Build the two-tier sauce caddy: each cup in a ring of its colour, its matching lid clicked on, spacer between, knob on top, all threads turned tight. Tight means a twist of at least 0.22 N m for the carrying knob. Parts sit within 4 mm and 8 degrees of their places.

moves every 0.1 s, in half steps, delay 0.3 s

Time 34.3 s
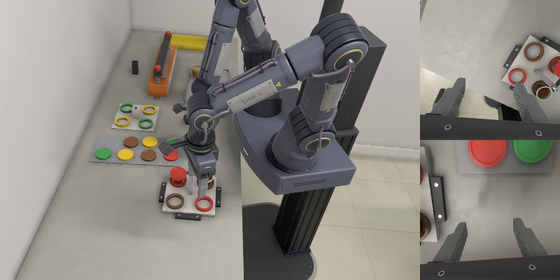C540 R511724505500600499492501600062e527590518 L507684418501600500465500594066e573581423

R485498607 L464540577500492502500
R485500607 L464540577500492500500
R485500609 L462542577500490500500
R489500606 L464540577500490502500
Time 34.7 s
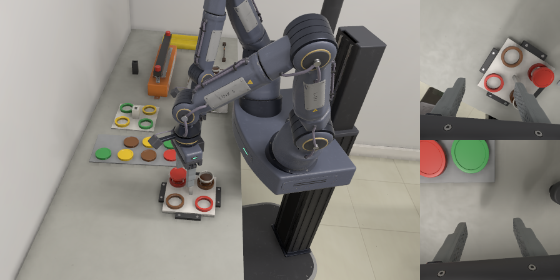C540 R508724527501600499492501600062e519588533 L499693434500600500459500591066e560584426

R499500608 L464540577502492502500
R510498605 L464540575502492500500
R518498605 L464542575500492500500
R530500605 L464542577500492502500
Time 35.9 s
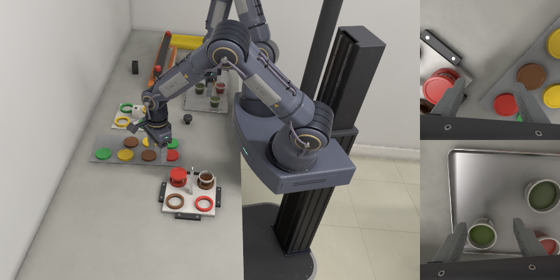C540 R520724592500600499492501600062e531588587 L474720483500600499443501582066e522603456

R538498560 L480524545
R524498537 L487514526500498500500
R513498517
hold
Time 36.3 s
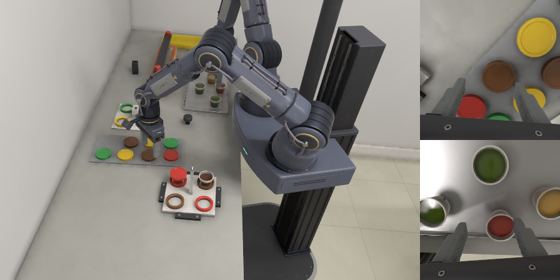C540 R530724610500600499493501600062e541589596 L467728497500600499438501578066e515614468

hold
hold
hold
hold
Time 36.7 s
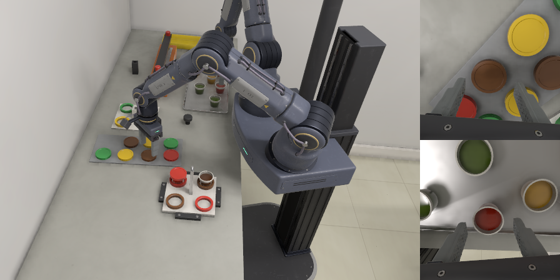C540 R532724613500600499492501600062e544589598 L466730500501600499438501578066e514617470

R503500494 L505496497
hold
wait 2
L501516496502498502500
L499534496
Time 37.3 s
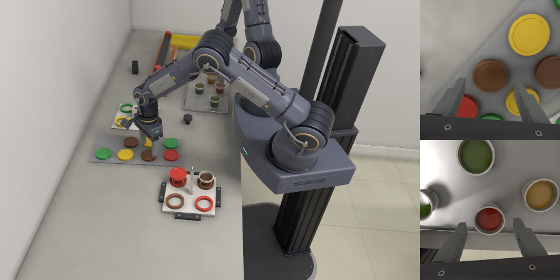C540 R532724613500600499492501600062e543589598 L466729499501600499438501578066e514616470

L499540496
L498534498
L503518496
R502498498
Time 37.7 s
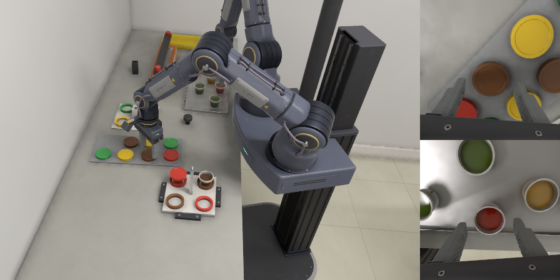C540 R532724613500600499492501600062e543589598 L466733499500600500437500578066e513618470

L502498498
hold
L502500500500500500480
hold
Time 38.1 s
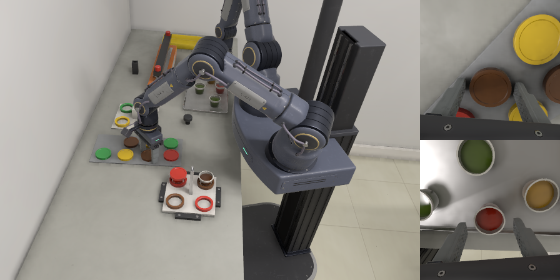C540 R532724613500600499492501600062e543589598 L466738499500600500437500578066e511621471

L502498498
hold
hold
hold
L502496498
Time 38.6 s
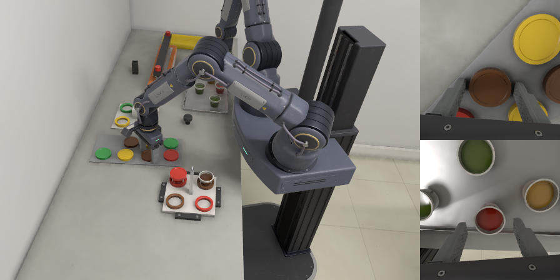C540 R532724613500600499492501600062e543589597 L466738499500600500437500578066e511621471

L505478497
L513460494
L545454486
L579462475
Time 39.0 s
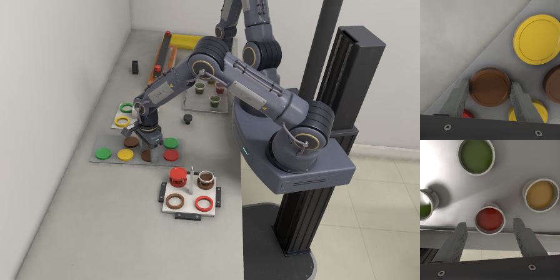C540 R532724613500600499492501600062e543589598 L466738499500600500437500578054e511621471

L597468468e543432477
L604474464
L603476459
L599476455500500500500
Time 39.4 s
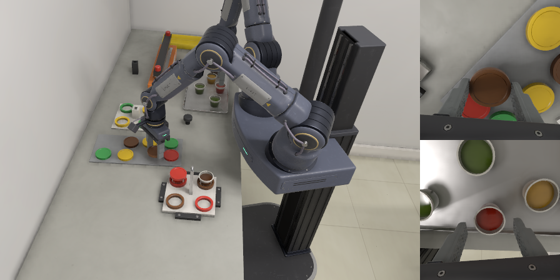C540 R532724613500600499492501600062e543589598 L474730496499600500437500578054e517611469

L595474446
L586476438
L580478429
L572478425
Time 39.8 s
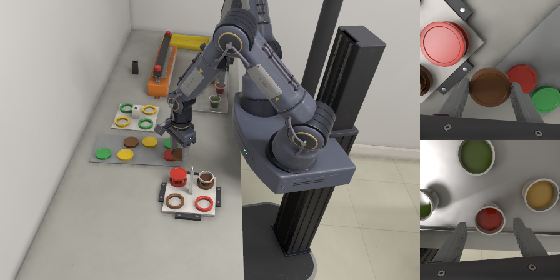C540 R532724613500600499492501600062e543589598 L496724487499600500437499578054e528598464

L554482438
L537486454
L519494475
L508498491
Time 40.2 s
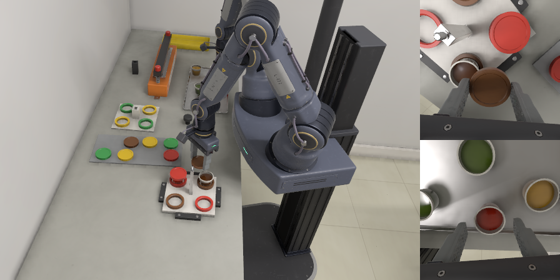C540 R532724613500600499492501600062e543589598 L512719474499600501437499578054e538589455

hold
hold
hold
hold
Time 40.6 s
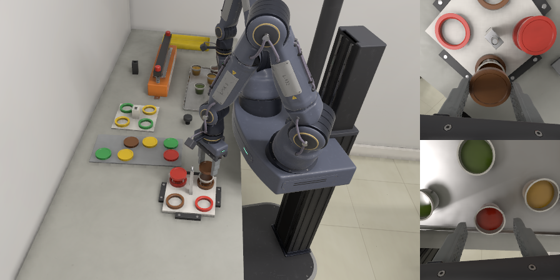C540 R532724613500600499492501600062e543589598 L517718467499600500437499578054e542586451

R502502498 L500516498
R502508498 L500534498
R504516499502502502500 L500544500
R504520499 L500544500
R505520497 L500538498
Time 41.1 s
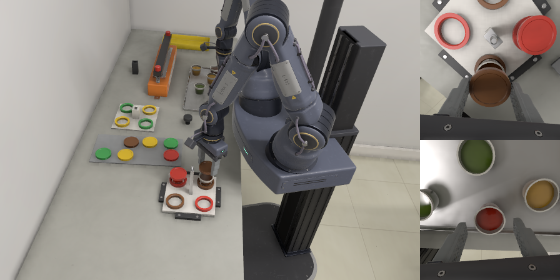C540 R532724613500600499492501600062e543590598 L517719467499600500437499578054e540587452

R504520499 L500528498
R504518499 L500518498
R502516498 L500520498
R500512498 L500514498
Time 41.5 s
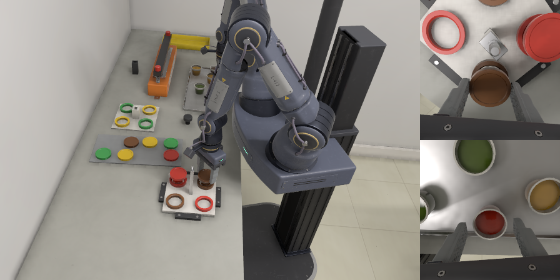C540 R532728612499600500493500600062e541593602 L517728468500600500437500578055e532593457

R498508498 L500508498
R498504498 L502506498
hold
hold
